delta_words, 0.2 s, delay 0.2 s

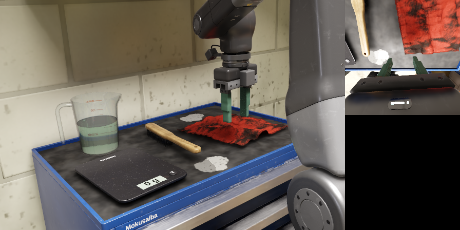R 145 250 821, 0 100 0, 76 0 65, 56. Camera 343, -2 28 96, 100 6 0

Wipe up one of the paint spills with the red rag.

R right 4 down 5 away 3 close 3
